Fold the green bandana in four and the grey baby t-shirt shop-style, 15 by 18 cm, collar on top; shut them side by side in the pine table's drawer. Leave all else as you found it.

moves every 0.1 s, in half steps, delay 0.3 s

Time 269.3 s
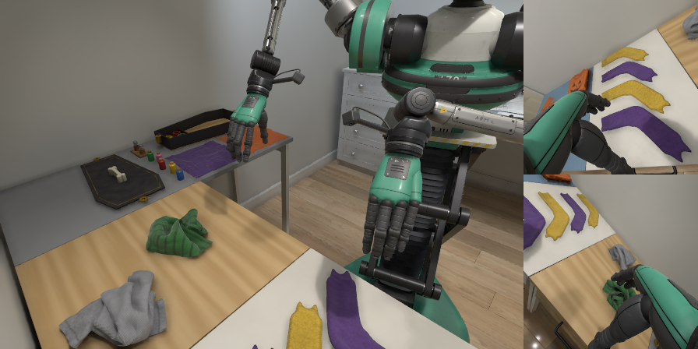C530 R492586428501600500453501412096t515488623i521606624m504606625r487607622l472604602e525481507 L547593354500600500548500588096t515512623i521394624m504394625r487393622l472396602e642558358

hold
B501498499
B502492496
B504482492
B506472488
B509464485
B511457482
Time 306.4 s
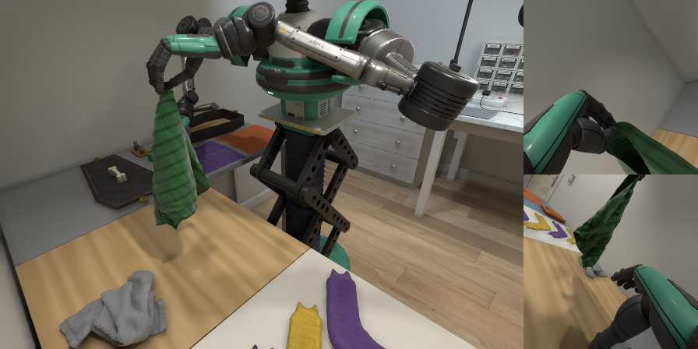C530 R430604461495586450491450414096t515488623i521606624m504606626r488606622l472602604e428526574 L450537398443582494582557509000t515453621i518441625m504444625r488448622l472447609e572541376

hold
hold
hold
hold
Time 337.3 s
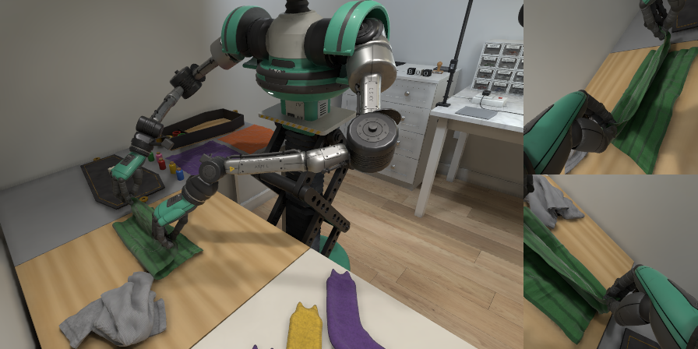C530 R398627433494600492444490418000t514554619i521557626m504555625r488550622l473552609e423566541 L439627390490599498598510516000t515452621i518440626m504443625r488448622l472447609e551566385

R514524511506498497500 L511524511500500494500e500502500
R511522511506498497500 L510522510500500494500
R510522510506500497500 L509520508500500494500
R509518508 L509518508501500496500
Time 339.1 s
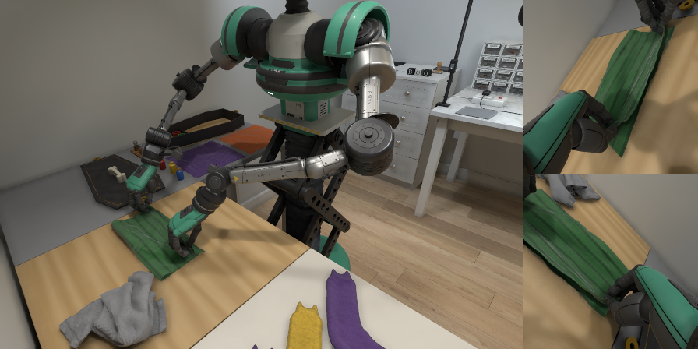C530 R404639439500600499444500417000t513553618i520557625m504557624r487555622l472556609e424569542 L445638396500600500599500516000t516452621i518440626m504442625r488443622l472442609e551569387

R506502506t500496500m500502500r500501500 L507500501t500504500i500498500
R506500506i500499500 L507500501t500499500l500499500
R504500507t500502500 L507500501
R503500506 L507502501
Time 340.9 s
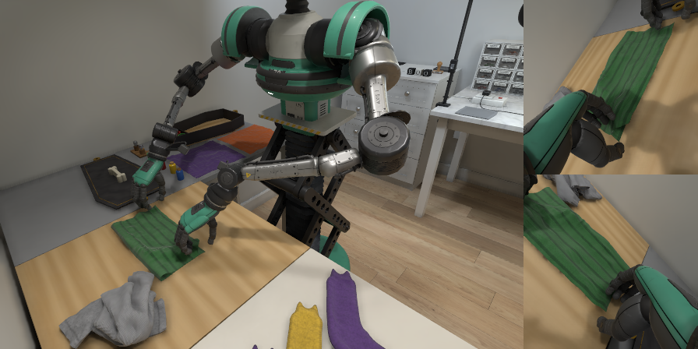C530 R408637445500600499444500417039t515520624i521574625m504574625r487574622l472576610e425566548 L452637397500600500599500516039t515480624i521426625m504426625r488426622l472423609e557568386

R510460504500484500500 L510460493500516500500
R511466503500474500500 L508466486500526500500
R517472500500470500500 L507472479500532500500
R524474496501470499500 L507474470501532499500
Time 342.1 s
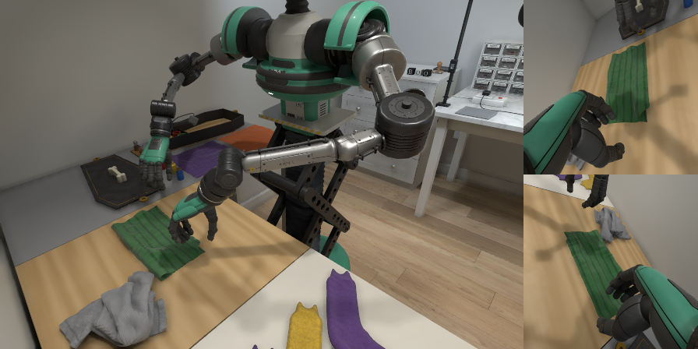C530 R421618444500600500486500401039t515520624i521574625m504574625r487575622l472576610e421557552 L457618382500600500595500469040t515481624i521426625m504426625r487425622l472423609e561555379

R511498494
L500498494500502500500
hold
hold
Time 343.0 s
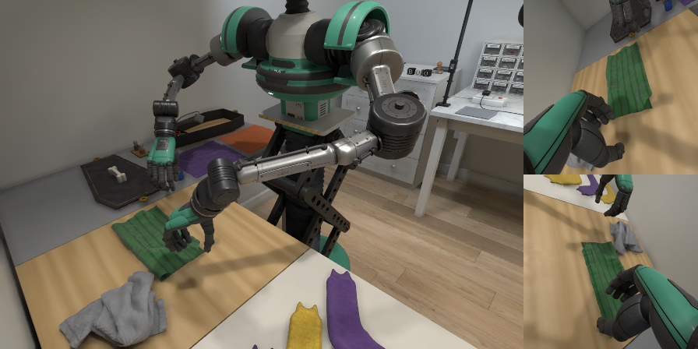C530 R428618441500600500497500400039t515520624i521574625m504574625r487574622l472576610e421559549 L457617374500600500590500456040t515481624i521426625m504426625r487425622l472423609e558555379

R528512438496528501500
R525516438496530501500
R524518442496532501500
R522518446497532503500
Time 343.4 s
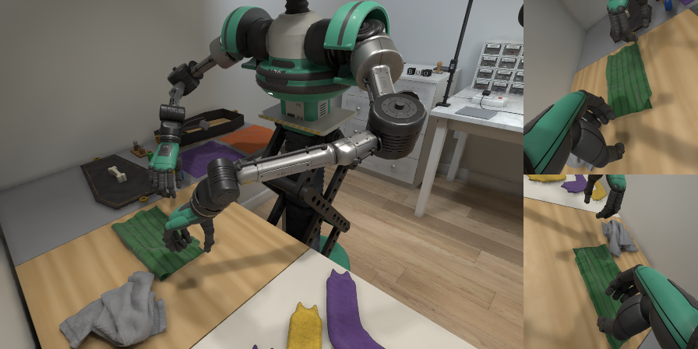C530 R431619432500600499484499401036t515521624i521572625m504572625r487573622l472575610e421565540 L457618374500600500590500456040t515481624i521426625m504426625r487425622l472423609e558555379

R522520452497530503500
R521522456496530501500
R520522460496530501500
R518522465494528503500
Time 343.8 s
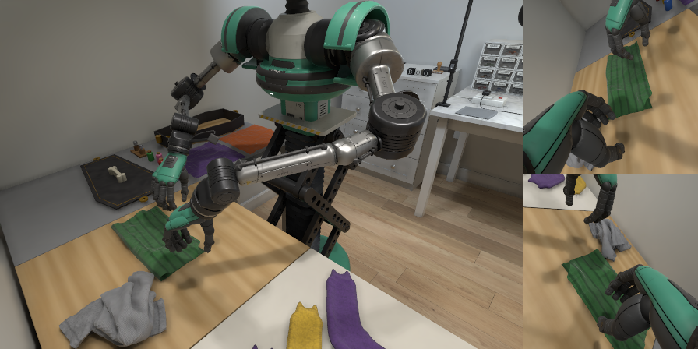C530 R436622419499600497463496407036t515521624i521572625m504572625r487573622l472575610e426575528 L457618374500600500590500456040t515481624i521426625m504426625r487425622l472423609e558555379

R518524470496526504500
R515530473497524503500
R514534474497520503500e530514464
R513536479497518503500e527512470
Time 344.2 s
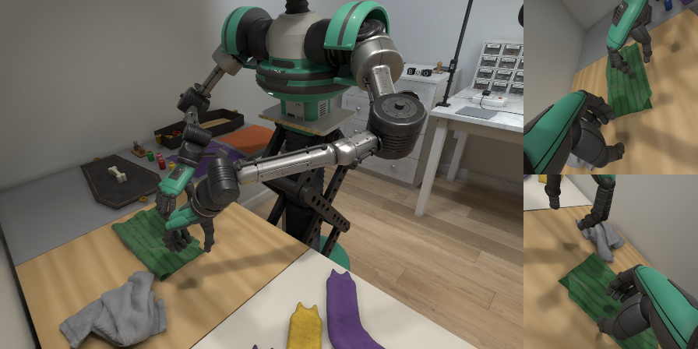C530 R440627411497600494445494417036t515521624i521572625m504572625r487573622l472575610e433581518 L457617374500600500590500456040t515481624i521426625m504426625r487425622l472423609e558555379

R510532484497518503500
R507528493499512501500
R503522497499506501500
R500516500499502501500
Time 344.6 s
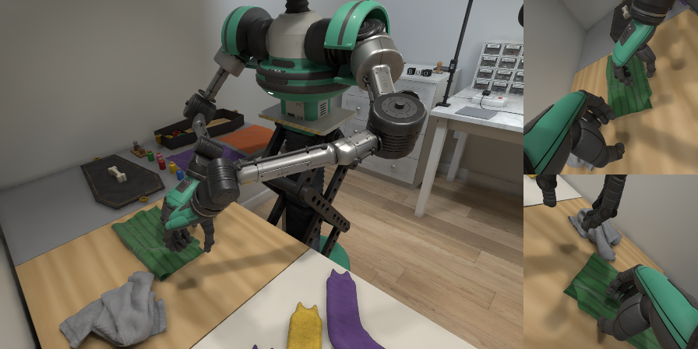C530 R443633406494600493433491426036t515521624i521572625m504572625r487573622l472575610e439585511 L457617373500600500590500456040t515481624i521426625m504426625r487425622l472423609e558555379

R499514501
R500510500
R500508500
R500506500
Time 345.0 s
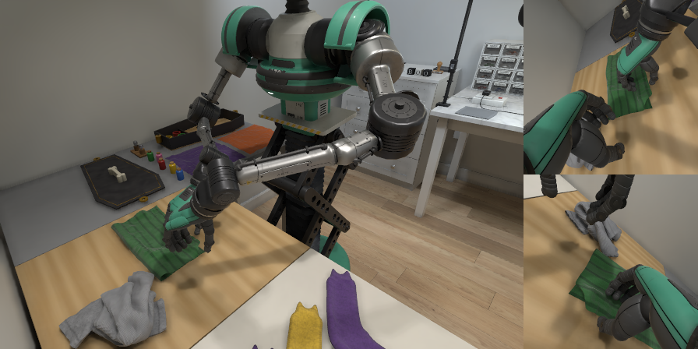C530 R443638405493599493429490431036t515521624i521572625m504572625r487573622l472575610e443587509 L457618374500600500590500456040t515481624i521426625m504426625r487425622l472423609e558555379

hold
hold
R499504499r500497500l500497500
R497504497t501508499i500496500m500498500r500494500l500494500
R493504496501500499500t502521495i500489498m501495499
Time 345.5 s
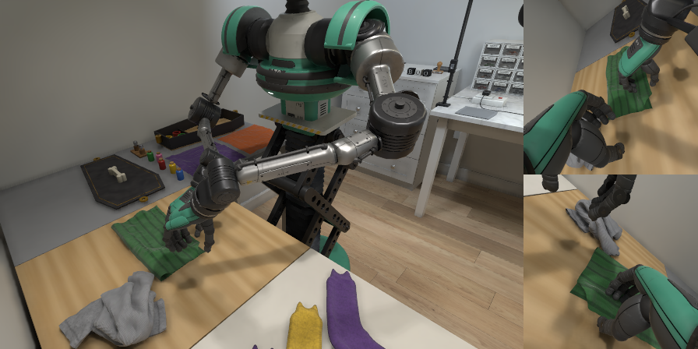C530 R443640404493599492429489431036t515521624i521572625m504572625r487573622l472575610e443587509 L457617374500600500590500456040t515481624i521426625m504426625r487425622l472423609e558555379

R491504494503500497500t502526493i499487497m501493498l500496500
R493500493504500496500t503530488i499484495m500490497r500496500l500496500 L500500500
R496496493506500494500t503525487i499484494m500489497r500496500l500495500
R494496494506500494500t498483507i501507503m500502502r500498500l501497500
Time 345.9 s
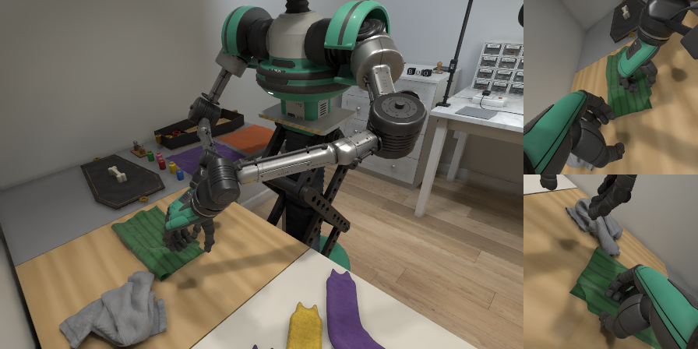C530 R443641404493600493428491431017t516534622i521564624m504569624r487567622l472570610e443587508 L457618374500600500590500456040t515481624i521426625m504426625r487425622l472423609e558555379

R494496497504500496500t498482509i501503503m500501503r500497500l501498500
Rt500494504i500500501m500502502r500496500l500497500
Rt500494502i500501501m500500501r500498500l500499500
R500500500t500496501i500500501m500499500
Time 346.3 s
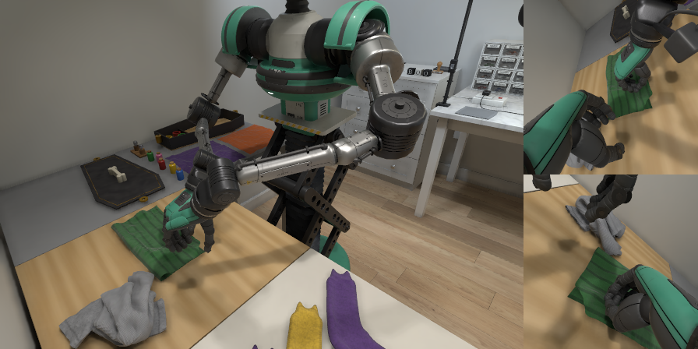C530 R442640403497600497428496430003t516543620i521560624m504562624r487564622l472565610e443586506 L457618374500600500590500456040t515481624i521426625m504426625r487425622l472423609e558555379

Ri500501501r500501500
Rm500499500
hold
hold
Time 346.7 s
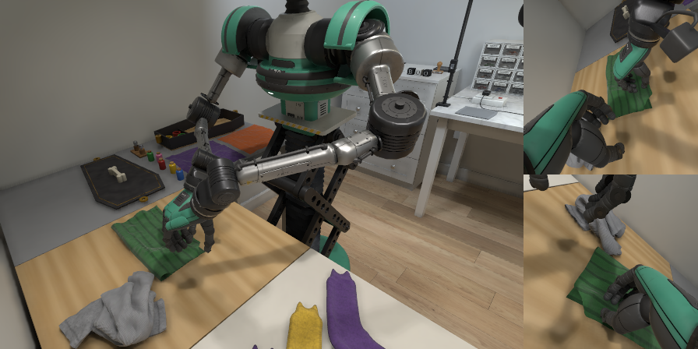C530 R441640403498600498428497430013t515534624i521562626m504562625r487561622l472564610e443586506 L457618374500600500590500456040t515481624i521426625m504426625r487425622l472423609e558555379

R499496499503500497500t500496500i500504499m500504500r500504500l500504500
R499492499506500494500t500497500i500503500m500503500r500503500l500503500
R499490499506500494500t500492500i500508500m500507500r500508500l500508500
R499494499504500496500t500493500i500507500m500507500r500507500l500507500
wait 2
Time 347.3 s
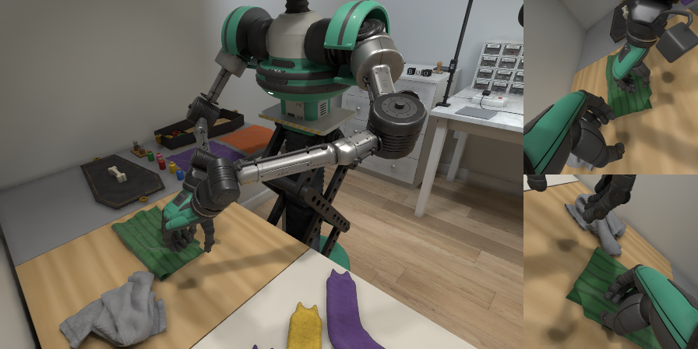C530 R441640403499600499428499430019t515530624i521564625m504564625r487564622l472566610e443586505 L457618374500600500590500456040t515481624i521426625m504426625r487425622l472423609e558555379

hold
R501502501
R501506501
R500508500
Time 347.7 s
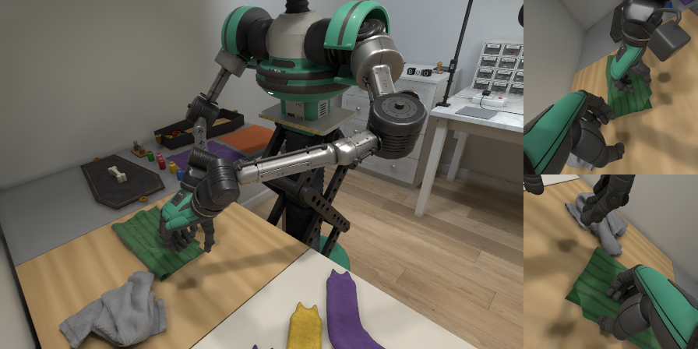C530 R441639402501600501428502430033t515523624i521571625m504571625r487571622l472573610e442585504 L457618374500600500590500456040t515481624i521426625m504426625r487425622l472423609e558555379

R500506500
R500506500
hold
hold
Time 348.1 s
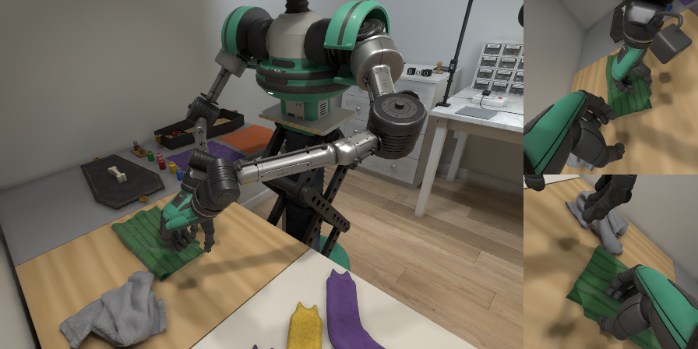C530 R441640402501600501428502430033t515523624i521571625m504571625r487571622l472573610e443585504 L457618374500600500590500456040t515481624i521426625m504426625r487425622l472423609e558555379

hold
Rt500503500i500499500r500496500l500496500
Rt501511498i500496499m500498499r500495500l500495500
Rt502518496i500492499m500496499
Rt501517495i500491498m500495499r500497500l500497500
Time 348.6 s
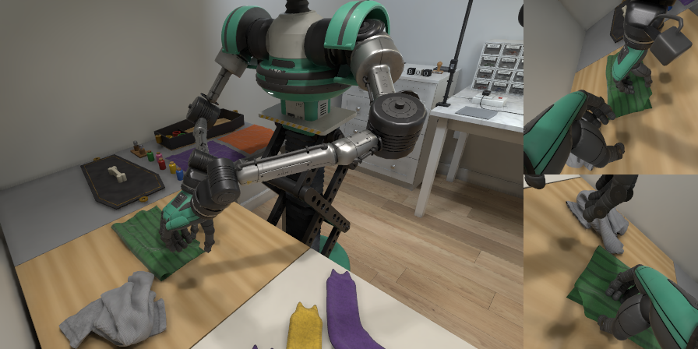C530 R441640402501600501428501430032t515523624i521571625m504571625r487571622l472573610e443585504 L457618374500600500590500456040t515481624i521426625m504426625r487425622l472423609e558555379

Rt501517494i500490498m500494499r500497500l500498500
Rt501509497r500497500l500497500
Rt501506498i500495499m500496499r500497500l500497500
Rt500502500m500497500r500497500l500496499
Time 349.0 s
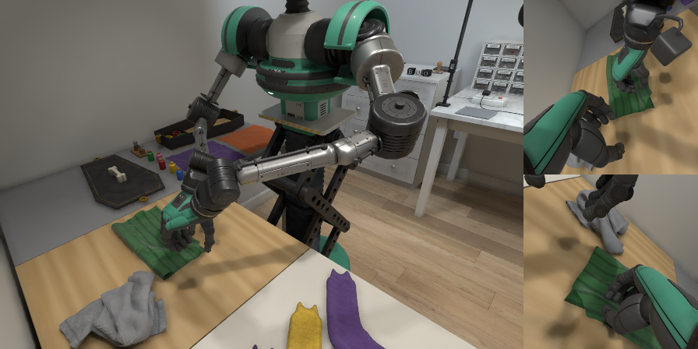C530 R441641403501600501428502430008t516541620i521562623m504566624r487566622l472568610e443585504 L457618374500600500590500456040t515481624i521426625m504426625r487425622l472423609e558555379

Rt500504499i500494499m500497500r500497500
Rm500497500r500497500l500497500
Rt501509497i499492498m500496500r500497500l500498500
Rt501508497r500497500l500497500
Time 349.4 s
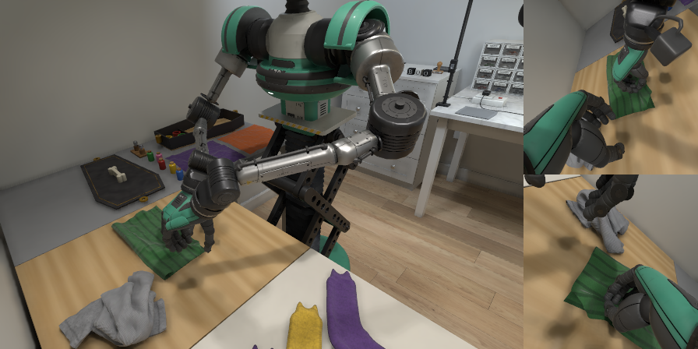C530 R441641403501600501428502430000t516547619i521559623m504561623r487562622l472563609e443585504 L457618374500600500590500456040t515481624i521426625m504426625r487425622l472423609e558555379

Rt501506498r500497500
Rt501502500i500494499l500497500
Rt500498501i500496499m500500501r500498500
Rt500496503i500498500m500501501
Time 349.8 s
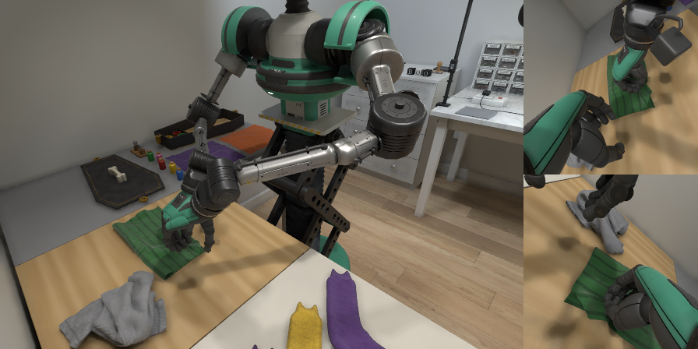C530 R441641402501600501428502430000t516548619i520558624m504558623r487558622l472560609e443585504 L457618374500600500590500456040t515481624i521426625m504426625r487425622l472423609e558555379

Rt500495503r500498500l501499500
Rt500495502i501500500l501499500
Rr500498500l500498500
Rt500497501
Rt500497501i500501501m500500501
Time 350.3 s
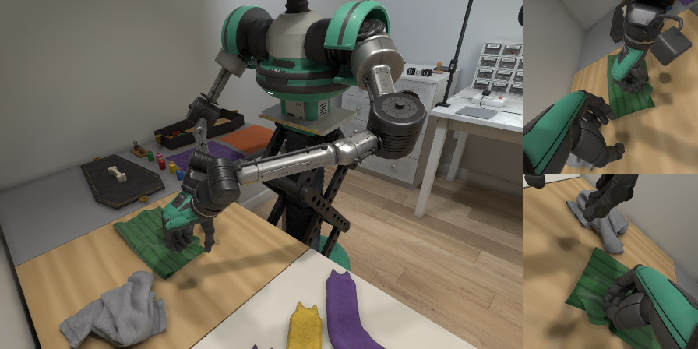C530 R441641402501600501428502430000t516543622i520557624m504558624r487556622l472558609e443585504 L457618374500600500590500456040t515481624i521426625m504426625r487425622l472423609e558555379

hold
hold
hold
hold
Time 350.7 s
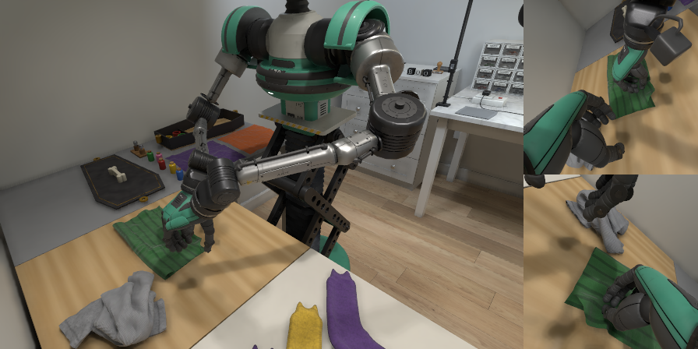C530 R441641403501600501428502430003t515540623i521557624m504559625r487554622l472556609e443585504 L457618374500600500590500456040t515481624i521426625m504426625r487425622l472423609e558555379

R500498500t500498500i500502500m500501500r500501500l500501500
R500492500t500493501i500506501m500505500r500507500l500507501
R500486500t500489501i500509501m500508500r500508499l500511500
R500480500499500501500t500496500i500502500m500502500r500506500l500506500
R500476500497500503500t500494500i500505500m500505500r500509500l501508500
R501474501497498503500t500491500i500508500m500508500r500511500l501510500
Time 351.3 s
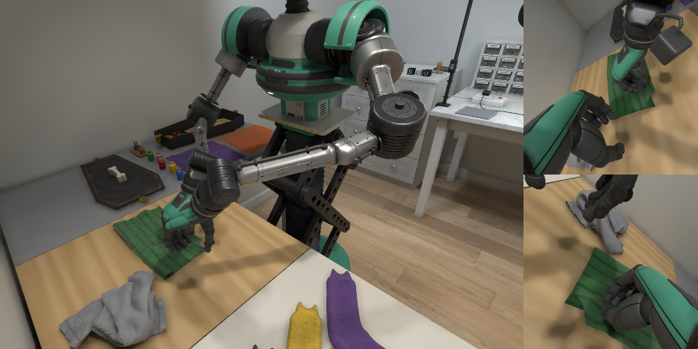C530 R441640403501600501428502430012t515534624i521561625m504561625r487558622l472560610e443585504 L457618374500600500590500456040t515481624i521426625m504426625r487425622l472423609e558555379

R503474506492490506500r500510500e482494521
R503474511486482509500i500505500
R502476521482476510500
R503476531483476509500
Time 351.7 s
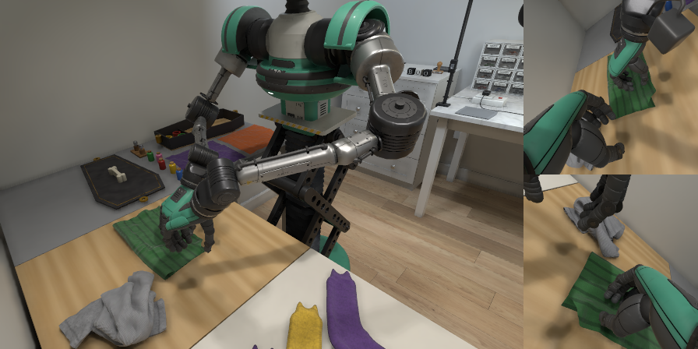C530 R441636403500600500428500430025t515527624i521567626m504567625r487567622l473570610e442585505 L457618374500600500590500456040t515481624i521426625m504426625r487425622l472423609e558555379

R503476542483476511500
R505478549483476511500
R505480558482476510500
R506480565483476509500
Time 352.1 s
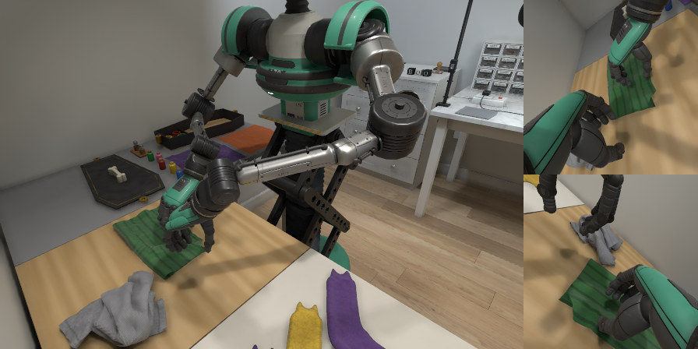C530 R441631406494599488440487421036t515521624i521572626m504572625r487573622l473575609e437584514 L457618374500600500590500456040t515481624i521426625m504426625r487425622l472423609e558555379

R505480572483476509500
R506480576484476510500
R507482575484478510500
R506486568486480509500
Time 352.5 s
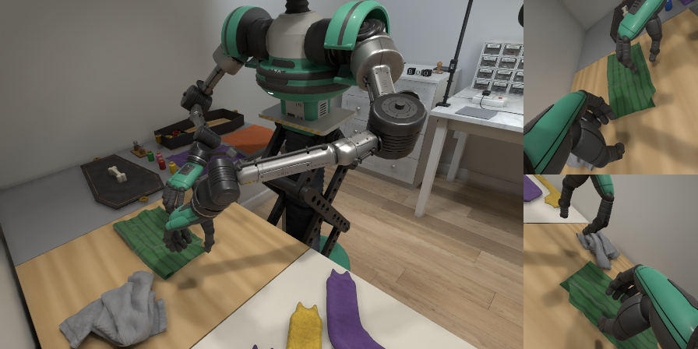C530 R442626417490596475455473415036t515521624i521572626m504572625r487573622l473575609e432581532 L457618374500600500590500456040t515481624i521426625m504426625r487425622l472423609e558555379

R503490554489484506500
R503494540493490504500e495466542
R502496521
R501500507500498500500
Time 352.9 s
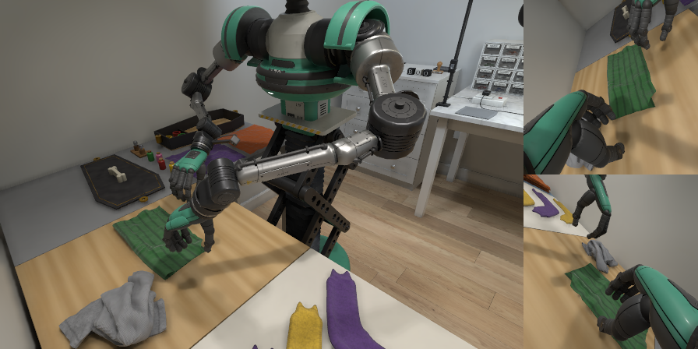C530 R443622431488592463470461413036t515521624i521572626m504572625r487573622l473575609e430573551 L457618374500600500590500456040t515481624i521426625m504426625r487425622l472423609e558555379

hold
hold
hold
R490498501501502499500t500503500i500498500r500498500l500498500 L499500507500496500500t500499500i500501500m500501500r500504500l500504500
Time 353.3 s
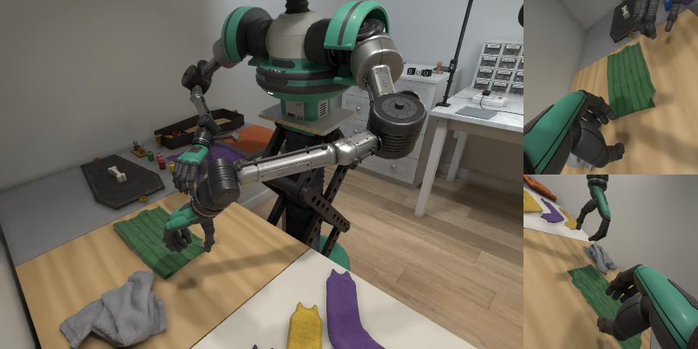C530 R444621436488591459475458413036t515521624i521572626m504572625r487573622l473575609e430568556 L457618374500600500590500456040t515481624i521426625m504426625r487425622l472423609e558555379

R480498506504504499500t500507499i500496499m500498500 L497500517500490500500t501490499i500505500m500502500
R468498510507504499500t500502500i500498500m500499500 L496502527500484500500t500498500i500502500r500502500l500501500
R459500513508506497500t500499500m500499500 L495502534500478500500t500495499i500503499m500502500r500501500l500501500
R451500513511508494500i500501500 L492506542500474500500t501484496i499510498m500506499
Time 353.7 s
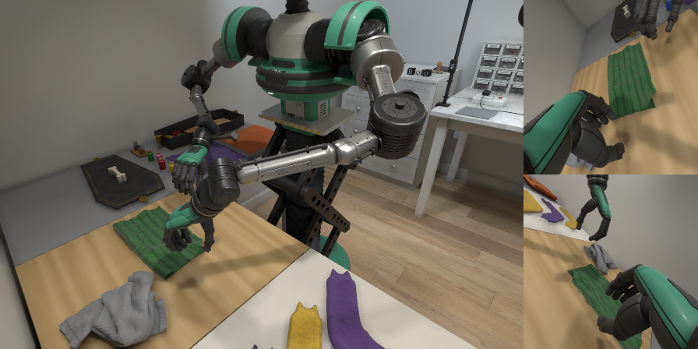C530 R443621436489591460474458413034t515523624i521571626m504572625r487572622l473574609e430568556 L457618374500600500591500458039t515480624i521426625m504426625r488427622l472425609e558555379

R446502514514508494500 L490508547499470501500t500499500i500501500m500500501
R446504514514508494500 L490510547499468501500t501492499i500505500m500503500e504498499
R451506513514508494500 L489512545501468501500t499510502i500495501m500499500
R453506510514508494500 L489512542501468501500
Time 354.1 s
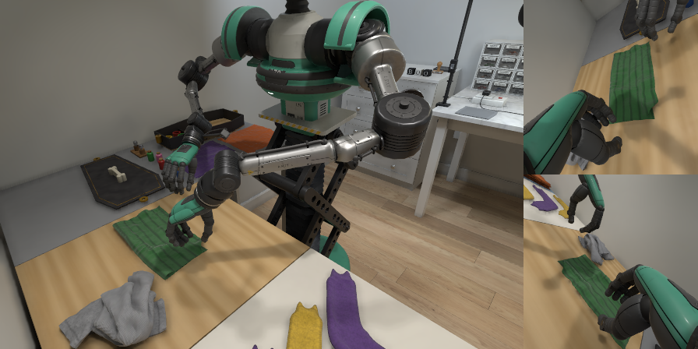C530 R434622439490594467469465411032t515524624i521570625m504571625r487571622l473573609e427564557 L455618382500600500596500473020t516467622i521434624m504431625r488429622l472427609e560555379

R455506509513508496500 L487514541501468501500
R458508509513510496500 L487516538500468500500
R462510507514510494500 L487518538500468500500
R467510504514508494500 L487518535499468501500
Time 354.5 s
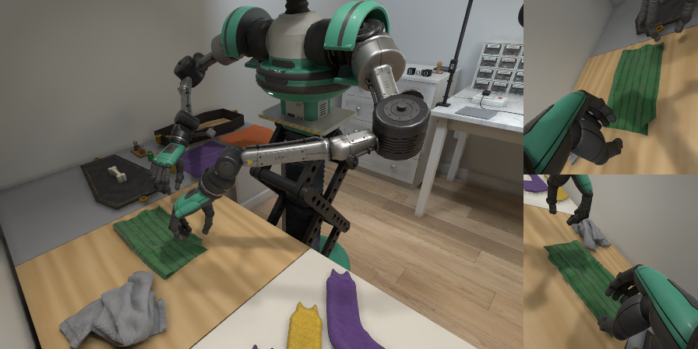C530 R424623442492597477464475410032t515523624i521570625m504571625r487571622l473573609e424559556 L453621390499600500600501495030t515475624i521430625m504430625r488429622l472427609e560556379

R470512502514508494500 L486518531499468501500
R475512500514508494500 L485520530499468501500
R476514499513508496500 L485520530501470501500
R480520497510508496500 L483524528501474501500
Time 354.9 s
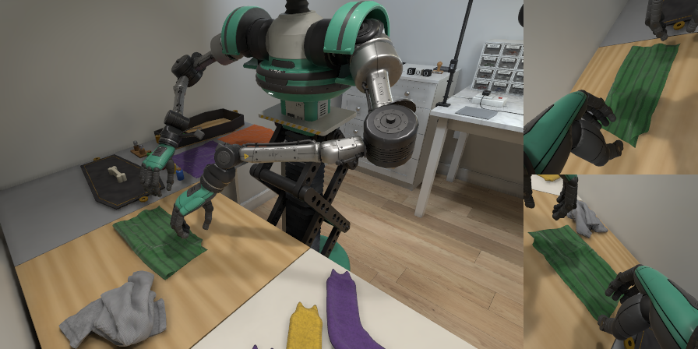C530 R417625443494599486458485411032t515523624i521570625m504571625r487571622l473573609e423558554 L451624398499600500599501517032t515476624i521430625m504430625r488429622l472427609e558562382

R484524496506506497500 L482528527500478500500
R484530496506506497500 L483534526499482499500
R487534496504506499500 L485536524499484499500
R490532496504506499500 L489532517499484501500
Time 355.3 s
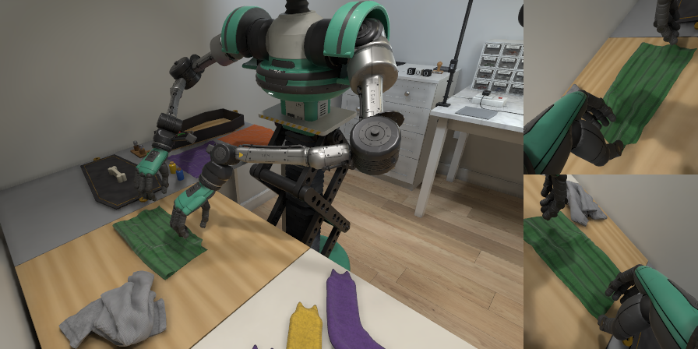C530 R413629443498600495452494412032t515523624i521570625m504571625r487571622l473573609e422559550 L447629403498600500593502536032t515476624i521430625m504430625r488429622l472427609e553568386

R494528497 L492528511499486501500
R496522499501502499500 L496522504e490506510
R500520500 L500520503500498500500
R500516500 L501516499
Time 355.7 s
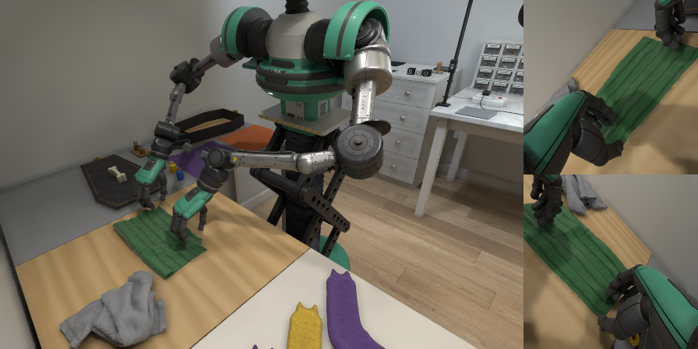C530 R410636442499600498449498414032t515523624i521570625m504571625r487571622l473573609e422563547 L444636408498600499588502547032t515476624i521430625m504430625r488429622l472427609e548574391

R501514501 L501516501
R500510500 L500510500
R500508500 L500508500
hold
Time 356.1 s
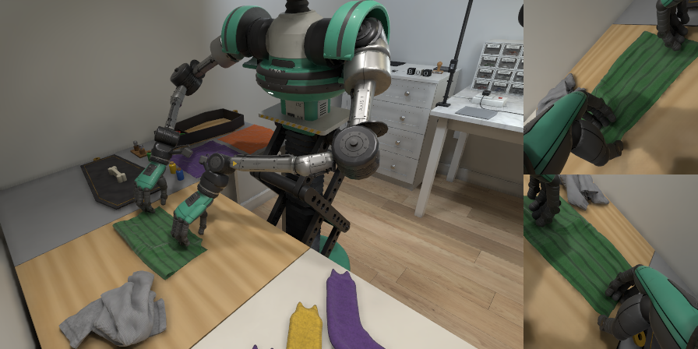C530 R410640442500600498449498414032t515523624i521570625m504571625r487571622l473573609e423564545 L444640408498600499587502548032t515476624i521430625m504430625r488429622l472427609e547575393

L501504499
R500502500 Lt501500501
hold
Rm500499500 Li501500501
Li501500500
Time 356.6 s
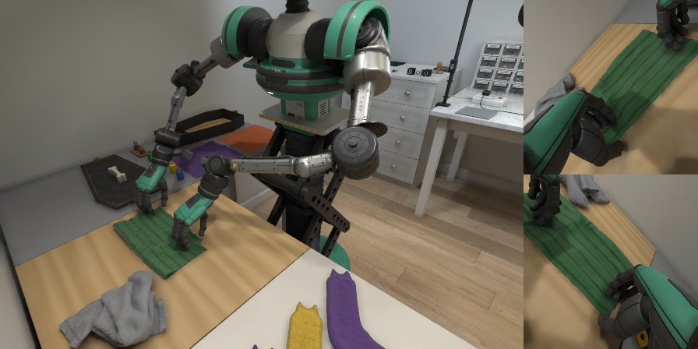C530 R410641442499600498449498414032t515523624i521570625m504571625r487571622l473573609e423565545 L444641408498600499587502548032t515477624i521430625m504430625r488429622l472427609e546576393

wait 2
R500502500503500500500 L501504501499500504500t501501500
R500504500506500497500t500502500i500498500m500498500r500498500l500498500e493494490 L501504501496500507500t500499500i499502500m500502500r500502500l500502500
Rt500505500m500499500r500494500l500495500 L501504501496500507500t501495499m500500501r500505500l500506500
Rt501513497i500494499m500497499l500495500 Lt501488498i499504499m500501500r500505500
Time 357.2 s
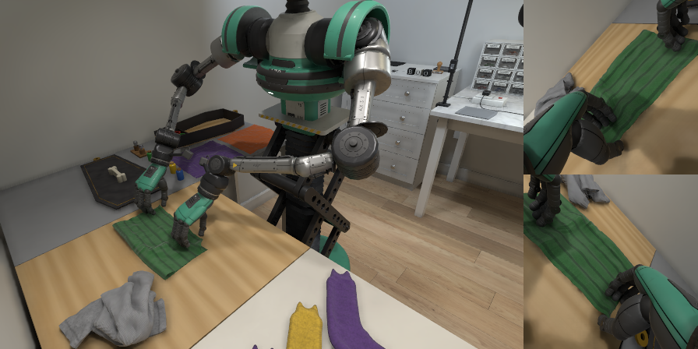C530 R410641442499600498449498414032t515523624i521570625m504570625r487571622l473573609e423565545 L444641408498600499587502548032t515476625i522430625m504430625r488429622l472427609e546576393

Rt501516496i500492498m500496499r500496500l500496500 Lt502481495i500507498m500503499r500504500
Rt501511497r500497500l500497500 Lt501485497m500504499l500502500
R500502500t500502500i500498500r500497500l500497500 L500502500t499509502i500497501m500500501r500497500l500497500
Rt499496502m500499501r500497500l500497500
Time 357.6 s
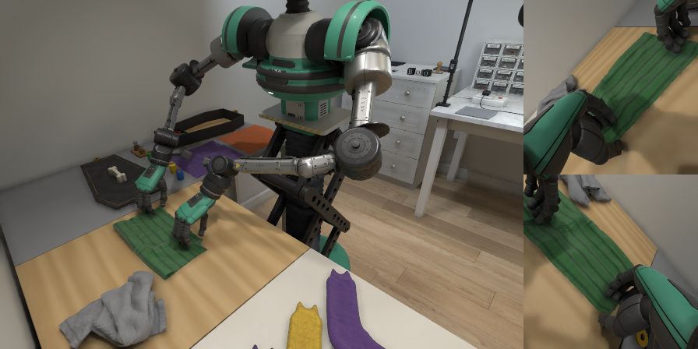C530 R410641442500600500449500414024t515529624i521568625m504569625r487566622l473569609e422564544 L444641408495600497587506548027t515473624i521432625m504430625r488433622l472432610e548576393

Rt499494502i500502501m500500501
Rl500498500 Lt500506502i500500501m500501500r500501500l500501500
Rt500496501i500502501r500501500l500501500 Lt500505501
Rt500495501i500503501m500501501r500503500l500503500 Lt501500500m500502499r500505500l500505500
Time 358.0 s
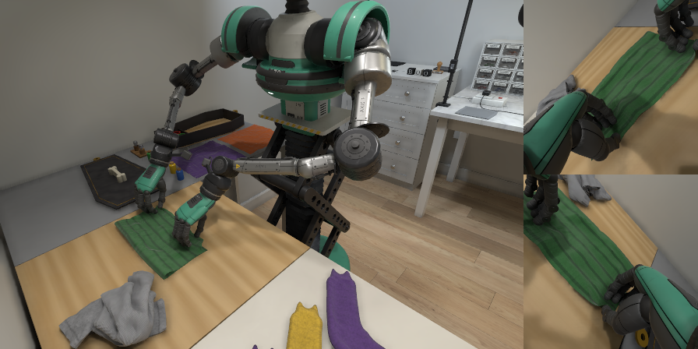C530 R410641442501600501449501414011t516537622i521562624m504565624r487562622l473565609e422564544 L444641408494600497587506548020t515467623i521433625m504432625r488432622l472430610e548577393

Rt500494501m500502501r500505500l500505500 Lt501494499i500504499m500503499r500506500l500506500
Rt500498501i500501501m500500501r500502500l500502500 Lt501492498m500503499
Rt500504499r500496500l500496500 Lt501487497i500506498m500504499
Rt501510498i500498500m500499500 Lt501488496i500506498m500504499
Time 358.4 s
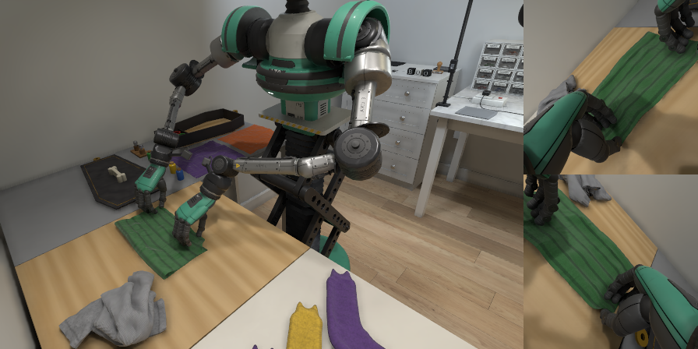C530 R410641442501600500449501414017t515532623i521563624m504565624r487563622l473565609e422564544 L444641408494600497587506548022t515470624i521433626m504433625r488434622l472432610e548576393

Rt501514496i500496498m500498499 Lt501493498r500501500l501501500
Rt501511497i500495498m500498499 Lt500496499i500504499m500503500r500502500l501502500
Rt501513496i500493498m500496499r500499500l500499500 Lt500497500
Rt501513495i500493498m500496499 Lt500494498i500504499m500503499r500502500
